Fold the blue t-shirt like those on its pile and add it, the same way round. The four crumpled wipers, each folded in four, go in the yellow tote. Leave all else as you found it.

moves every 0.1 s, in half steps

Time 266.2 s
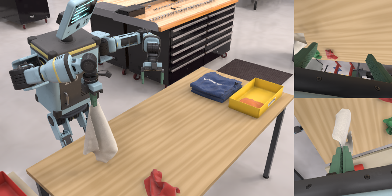C531 R434690552500600500561500421003e358652550 L502720658498584445596516521110e490680762

R520486523500536500500 L490498496494510498500
R518486522500536500500 L490498496494508498500
R518486519500534500500 L490496496494508498500
R518490519500534500500 L488496495496510499500
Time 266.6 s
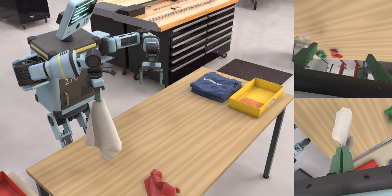C531 R438687557500600500538500407003e363649553 L500720657496581442598515514110e489681764

R518492519500536500500 L488496495496510499500
R517494517500536500500 L490498496494510498500
R515496519499536502500 L490496496494510498500
R515498519497536500500 L487496497494510498500
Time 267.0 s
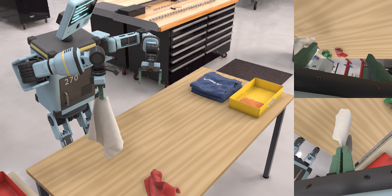C531 R442686561500600500512500401003e367647556 L498719656492579440599514505110e488681764

R518500519498536499500 L486496495493512496500
R518500519500536500500 L486496495493512496500
R518500519500536500500 L486496495493512496500
R517500520500534500500 L486496495493512496500
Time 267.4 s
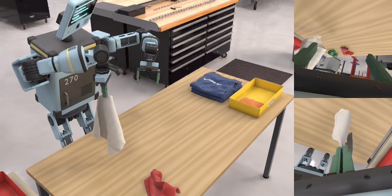C531 R445685565500600500485500401003e370646558 L495718655489576436599511496110e488681765

R518500519500536500500e515488516 L486496495493514496500
R517500517500536500500 L486494495494514498500
R517500517500536500500 L486496495494512498500
R515500516500536500500 L486496495493512496500
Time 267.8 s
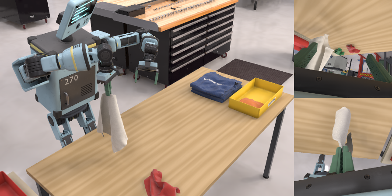C531 R449686569500600500459500409003e374644561 L492717654485573434599508486110e488681766

R515500516500536500500 L486496495493514496500
R512500516500536500500 L486496495493514496500
R512500516500536500500 L484496494493512496500
R512500513500536500500 L486496495493512496500
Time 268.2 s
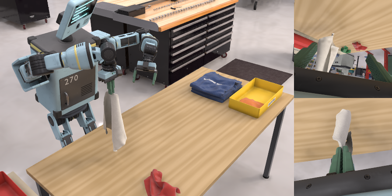C531 R452686572500600501436500423003e376643564 L488716653480570432597504476110e487682766

R514500512500534500500 L486496495494514498500
R512500511499534502500 L486496495494512498500
R508500509499528502500 L488496495494510498500
R505500507498520499500 L491496498496508499500
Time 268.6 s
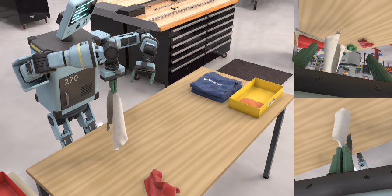C531 R455686574499600500419500441003e379642566 L485715652476568430595501468110e487682766

R503498503
R500498500500504500500
R500500500
hold
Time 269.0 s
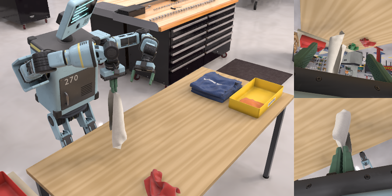C531 R455685575500600500416500445003e379642567 L485715652474567430594500466110e487682766

hold
hold
hold
hold
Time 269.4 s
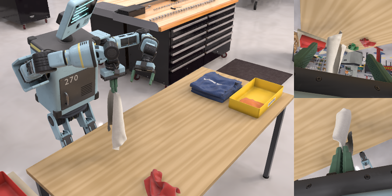C531 R455685575500600500416500445003e379642567 L485715652474567430594500466110e487682766

hold
hold
hold
hold
